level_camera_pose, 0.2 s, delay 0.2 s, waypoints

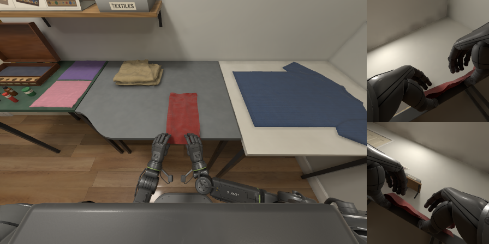R 15 522 270, -34 34 88, 0 -93 36, 28, tips 13 19 104, 18 60 105, 3 60 105, -11 59 102, -23 60 92. L -68 522 270, 34 35 87, 0 93 -37, 30, tips 13 -17 105, 18 -61 106, 3 -60 106, -11 -61 102, -23 -63 92. Base. Head 0 54. Camera 528, 0 81 58, 100 0 0
R504630318466534588500407536028t500500500i500500500m500500500r500500500l500500500 L483630318534535587500593463030t500500500i500500500m500500500r500500500l500500500 B500500500 E500500

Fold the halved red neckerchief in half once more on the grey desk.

R504629317466534588500407536029t500499500i500499500m500501500r500501500l500503500 L483629317534535587500593463030r500499500l500499500
